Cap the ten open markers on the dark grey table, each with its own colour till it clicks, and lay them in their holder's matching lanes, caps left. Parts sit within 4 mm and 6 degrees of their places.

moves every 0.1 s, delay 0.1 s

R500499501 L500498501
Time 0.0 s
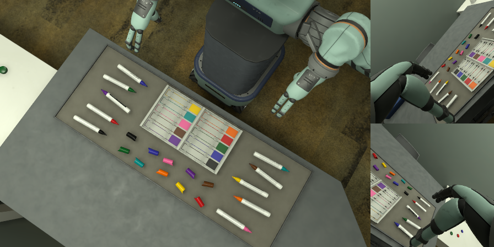C579 R480687345500600500440500420081t513490603i518589604m503590605e460671424 L567690304500600500560500580081t513510603i518411604m503410605e643685311

R501496502 L501496502
R502491503e502493501 L502492503e500494501
R502485504499500501500e503486503 L502485504499500501500e501487502
R502480504e504479505 L502480504e503480504
R502477503e506475505 L502477504e503475505
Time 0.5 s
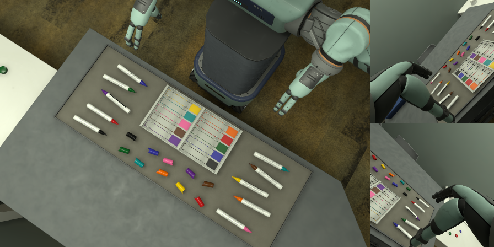C579 R481683345499600499440499420081t513490603i518589604m503590605e461668425 L567686305499600499560501580081t513510603i518411604m503410605e644682312

R501474502e507474504 L501473503e502472506
R499472501e507475503 L500472501e500473505
R499474501e507476503 L499474500e500475504
R500479500e505478503 L499479500e502477505
R500481501499500500500e504479503 L500481501e503478505
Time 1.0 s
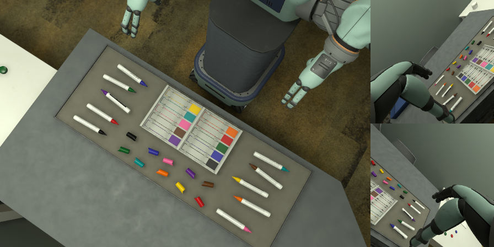C579 R481669346499600499440499420081t513490603i518589604m503590605e465653428 L567672305499600500560501580081t513510603i518411604m503410605e645667315

R500479502e505478503 L501479502499500500500e502478504
R500479502e505478502 L500479502e502478504
R500480501e505479501 L500479501e501478504
R500481500e505479501 L500479501e501478504
R500480501e505479501 L500479501e501478504
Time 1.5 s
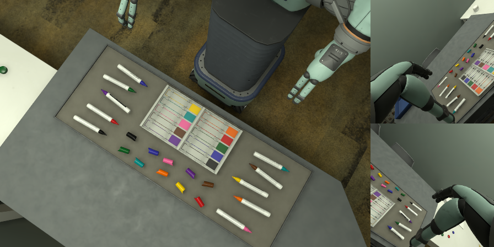C579 R481659346499600499440499420081t513490603i518589604m503590605e468641430 L567662305499600499560501580081t513510603i518411604m503410605e647655318

R499480501e504480501 L500480501e501479503
R500480501500500500500e504480501 L500480501e500479503
R500480501e505479500 L500480501e500479503
R500479501e505479501 L500479501e500478503
R499479501e505479500 L499479501500500500500e499478503
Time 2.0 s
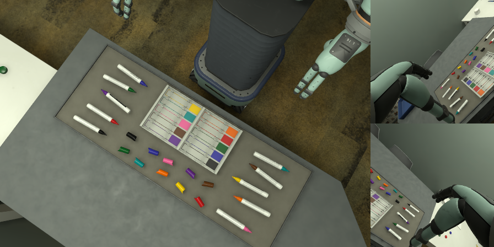C579 R481647346499600499440499420081t513490603i518589604m503590605e471629432 L567650305499600499560501580081t513510603i518411604m503410605e648642320

R499480500e504480500 L499480501e499479502
R499481500500500500500e504480500 L500480500e499480502
R500481500e504480500 L500480500500500500500e499480502
R500483501e503481500 L499482500e499481501
R499486501e501482501 L499486501500500500500e501482501
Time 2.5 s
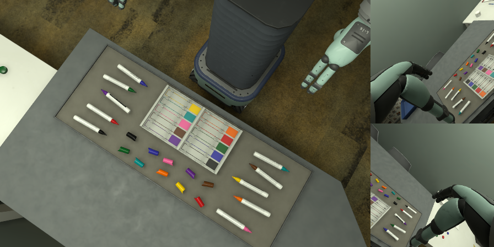C579 R480637345500600499440499420081t513490603i518589604m503590605e473617432 L567640305500600500560500580081t513510603i518411604m503410605e648631322

R499491501500500499500e501489500 L499492501e500489500
R499497501
R499500500
L500497500500500500500
hold
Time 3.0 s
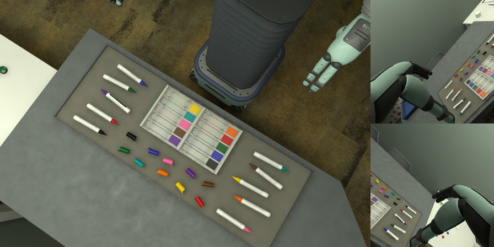C579 R480635344501600500440500420081t513490603i518589604m503590605e474612432 L566638304500600500560500580081t513510603i518411604m503410605e648626322

hold
B501500500
B508503502
B520507504
B532512507
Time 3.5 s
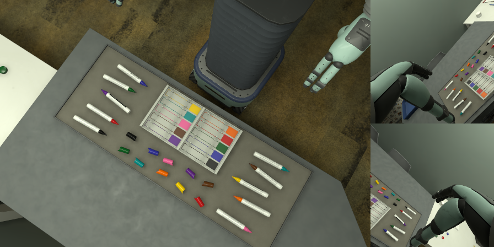C579 R480634344500600499440499420081t513490603i518589604m503590605e473612431 L567637304500600499560501580081t513510603i518411604m503410605e648626321

B542516509
B550518511
B554519512
B555520512
R502496505 B552519511
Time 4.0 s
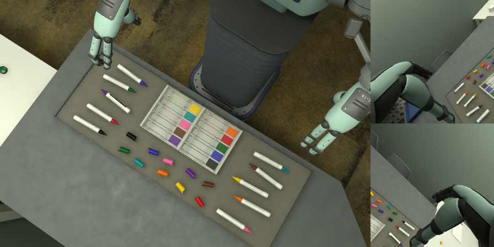C579 R475635310501600500443500418081t513490603i518589604m503590605e466612403 L563638274500600500557500582081t513510603i518411604m503410605e644626299

B545517510
B535513508
B525509505
B512504502
hold
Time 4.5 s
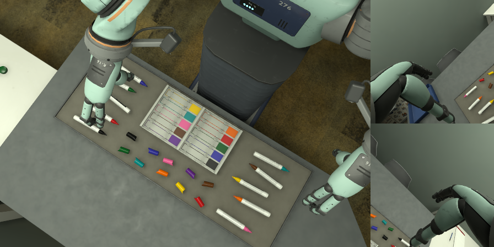C579 R473635287500600500446500416081t513490603i518589604m503590605e460612377 L562638253500600500554500584081t513510603i518411604m503410605e642626279

hold
L500497505
hold
hold
hold
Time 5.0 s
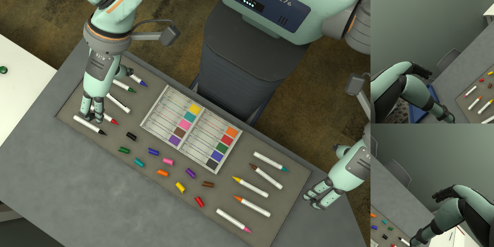C579 R473634289500600499446500416081t513490603i518589604m503590605e460612376 L562637255500600500554500584081t513510603i518411604m503410605e642626278

hold
hold
hold
R501504502500504495500t500501501i500499501m500498500 L500502503501503498500t500499500i500501500m500502500
R502513499502509488500t500507501i500493501m500493500 L499508501502507496500t500493501i500507501m500507500
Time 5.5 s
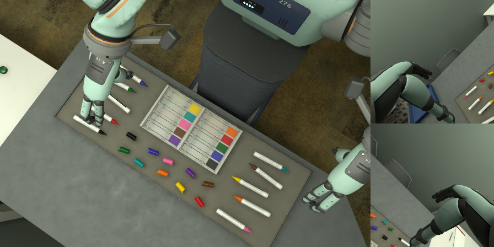C579 R473635289501600499445500417081t513490603i518589604m503590605e460612376 L562637255500600500555500584081t513510603i518411604m503410605e642626278

R504525496504515478500t500511501i500488501m500488500 L498515500504512494500t500489501i500512501m500512500
R506533494505521470500t500514501i500490500m500488500 L497521500506517491500t500486501i500514501m500512500
R508537495507526466500t500513500i500494499m500488500 L498524501506520490500t500487500i500512500m500512500
R509538497509528465500t500512500i500493499m500488500 L498525504506522491500t500488500i500511500m500512500
R510537498510528466500t500512500i500490500m500488500 L499525505506522492500t500488500i500511500m500512500
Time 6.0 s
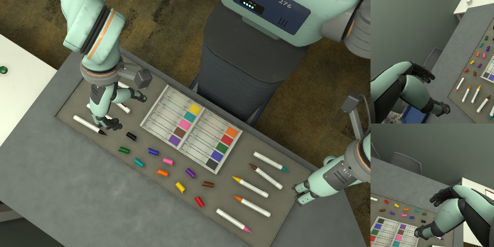C579 R478651285550587499428541444057t513506605i518575606m503574605e455621371 L561649255516598507575483564055t513494605i518428606m504426605e640629275

R510537497512528466500t500507500i500489500m500488500 L500525504506522493500t500493500i500510500m500511500
R510538497513528466500t500504500i500490500m500495500 L501526504505523493500t500489499i500506499m500503499
R510539496514528467500t500503500i500495500m500496500 L500527503505523494500t500501500i500502500m500501500
R510539497516528467500t500503500i500496500 L500527503505524495500t500497500i500501500m500502500
R511539497516527467500t500504500 L501528503504524495500t501488497i500510498m500506499
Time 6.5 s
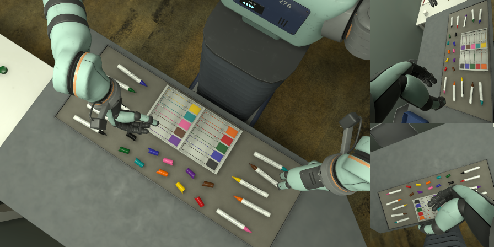C579 R484670282585548479449586489035t513514605i518562606m503562605e446640367 L562663256531595506591469528033t513483604i518439605m504436605e638636271

R512537497516527467500t501509498i500493498m500496499 L501529504504523495500t500499500i500501500m500502500
R513536497517527467500t500502500i500499500m500499500 L502529504504524496500t500492498i500505499m500503499
R514535497518527467500i500501500 L503529504504524497500t499505501i500495501m500499501
R515533497518527468500e496540509 L503530505503524497500
R515530496518527468500t500498500m500501500 L503531505504525497500
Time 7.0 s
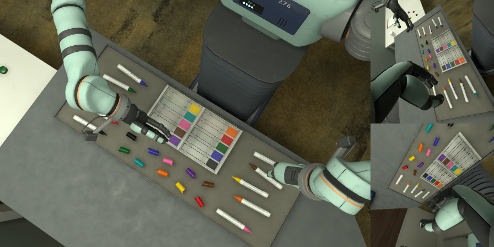C579 R491689278581505442516594531027t513520604i518559605m503560605e440665370 L563679257539592497590461482023t513477603i518443605m504440605e636645267

R515528495519527469500 L503530504504524498500
R515527493520527469500 L503530504505524498500
R516524492520527469500 L504530504506525498500
R515523492520527470500 L504530504506525499500
R515523491521526470500 L504530504506524500500
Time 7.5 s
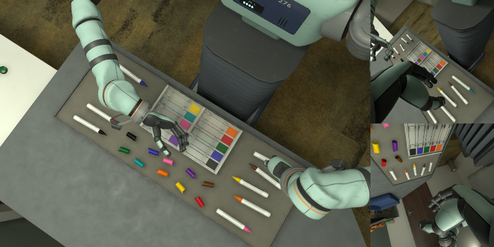C579 R498706273535498406585544530030t513518604i518561605m503561605e441684375 L564699259539591485566462436030t512482604i518439605m504439605e632655263

R514523490521526471500 L504529503507524500500
R514523489522527472500 L504529503507524500500
R515523488522527472500 L503530502508524501500
R517523488522526472500 L503530502508524502500
R518523486523527473500 L503530501508524503500
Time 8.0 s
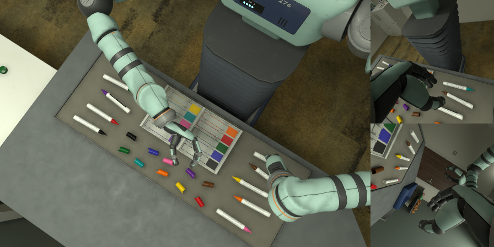C579 R503720266496527404599490493030t513518604i518561605m503561605e445693371 L566715259531593483533472410030t512482604i518439605m504439605e628667261

R519523484524528473500e521512471 L503530500508524503500
R518523483524529474500 L503530500507524504500
R516523483523530475500 L502531500507523505500
R514522482523531476500 L502531499507523505500
R512522483523532477500 L502531499506524505500
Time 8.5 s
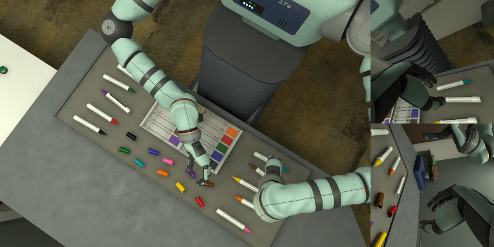C579 R512737257478577440558460429030t513518604i518561605m503561605e458701357 L567735259515598488486490401030t512482604i518439605m504439605e623680261

R510523486523533479500 L502531500506524506500
R510523489522533480500e544511476 L502530501506523505500
R511522495521531482500 L502526502506521504500
R511518499519526486500 L502521503505518504500e492512503
R509513502513518491500 L502515503503513503500
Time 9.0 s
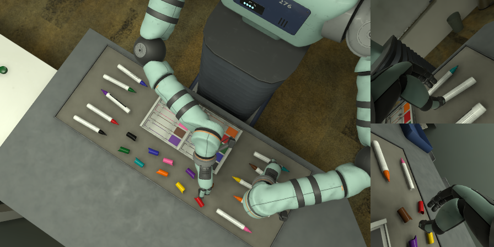C579 R517751252491598484498484401030t513518604i518561605m503561605e480709344 L568750259503600496450498414030t512482604i518439605m504439605e618693264

R506506503507511495500 L501507502502507501500
R503502503504505498500 L500502502501503500500
R500499502
hold
R500498501499500500500
hold
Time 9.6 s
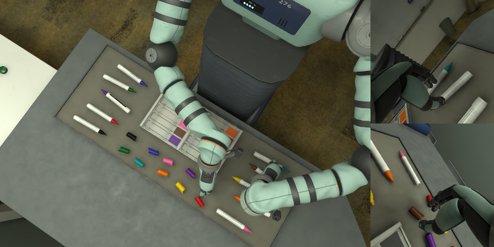C579 R520755253500600500478500403030t513518604i518561605m503561605e488710341 L568755259501600500438500421030t512482604i518439605m504439605e617695265

hold
hold
R499497502 L500497502
R499496502 L499496502
hold
hold
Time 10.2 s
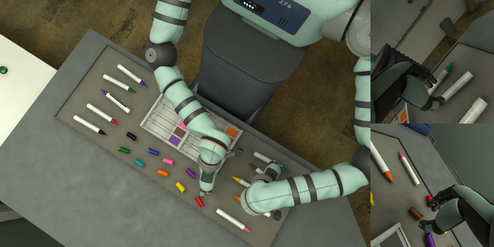C579 R520755253500600500478500403030t513518604i518561605m503561605e487710341 L568755259501600500439500421030t512482604i518439605m504439605e617695265

hold
R504505499t500502500i500499500m500499500 L504506499t501498500i500501500m500501500
R507513496t500508499i500495499m500497499 L508514496t501492499i500505499m500503499
R507518496t500504500i500498500m500499500 L508518497t501497500i500502500m500501500
R504519498t500499500i500501500 L506519498t500501500i500500501
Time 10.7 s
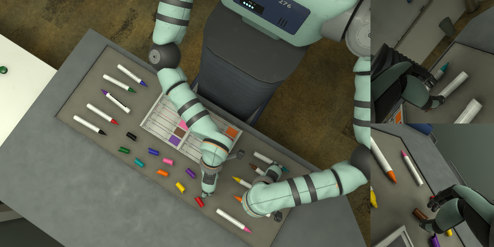C579 R522759252500600500478500403024t513521604i518558605m504559605e490710340 L570759258501600500439500421025t513478604i518442605m504441605e618697266

R502514500i500502501 L502515500i500498501
R500508501i500501500 L500508501i500499500
R500503502 L500503502
hold
hold
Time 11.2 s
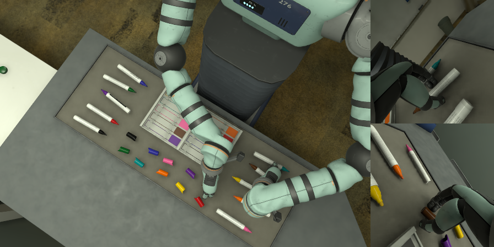C579 R523765251500600500478500403028t513519604i518560605m503559605e494711340 L571765257501600500439501421028t513481604i518441605m504440605e618702268

hold
Rt500502500i500498500m500497500 Lt500498500i500503500m500503500
Rt500504500i500496500m500495500 Lt500496500i500505500m500505500
hold
Rt500504500i500496500m500495500 Lt500497500i500505500m500505500
R499499501t500504500i500496500m500495500 Lt500497500i500505500m500505500
Ri500496500m500495500 Lt500497501i500506500m500505500
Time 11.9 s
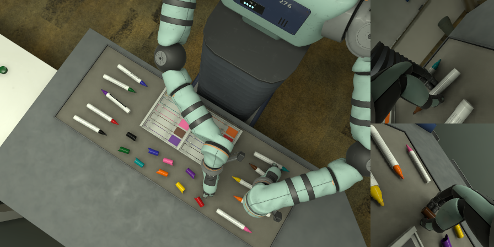C579 R523765251500600500478500403020t513522604i518556605m504554605e494711340 L571765257501600500439500421020t513477604i518445605m504446605e618702268

Rt500504500i500495500m500495500 Li500506500m500505500
Rt500504500i500495500m500495500 Lt500496500i500507500m500505500
Rt500499500i500495500m500500499 Lt500501500i500507500m500500499
Rt500503499i500499499m500499499 Lt500494499i500504499m500502499
Rt500508498i500496499m500498499 Lt501489497i499506497m500503498
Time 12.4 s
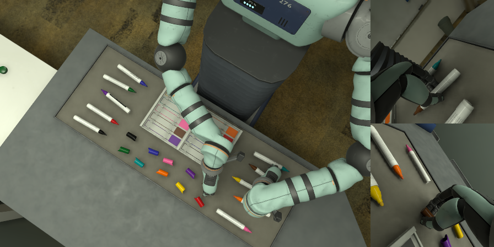C579 R523765251500600500478500403013t513524605i518551606m503549606e494711340 L571765258501600500439500421013t513476605i518450607m504450606e618702268

Rt501513496i500494497m500496498 Lt501484495i499507496m500504498
R500498501t501514496 L499498501i499508496m500504498
R499493502i499493497m500495498 L499492501i500509497m500505499
R498486502500500499500 L497483502499499501500t501487496m500506498
R495475503498501495500 L488471504497495501500
